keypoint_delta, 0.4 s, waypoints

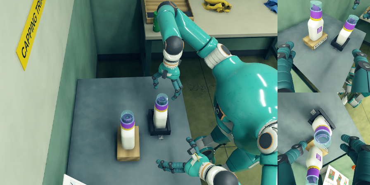R 126 894 763, -5 99 -10, 83 -2 -56, 77, tips 0 -48 146, 12 47 147, -12 46 147. L 146 913 481, -54 49 69, 76 -7 64, 126, tips 0 75 145, 12 -74 147, -12 -74 147. Camera 1939, 1 76 64, 100 -1 0

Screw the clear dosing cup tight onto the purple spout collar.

R558478560440463409479494466t500497500i500504500m500504500 L500500500
